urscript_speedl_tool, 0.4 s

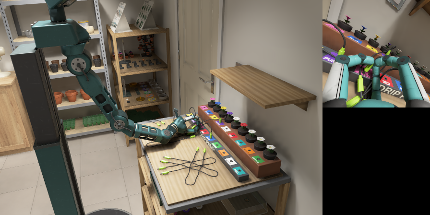R 180 719 1328, 96 -9 27, 27 -3 -96, 2, tips 0 -14 137, 4 2 136, -8 4 136. Base. Camera 808, -2 43 90, 100 5 0

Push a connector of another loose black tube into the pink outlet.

speedl(in_tool([-0.022, -0.006, -0.002, 0.04, -0.38, 0.01]), a=5)
rq_move(255)
set_thumb([0.000, 0.000, 0.000])
set_index([0.000, 0.000, 0.000])
set_middle([0.000, 0.000, 0.000])
set_base([0.000, 0.000, 0.000])
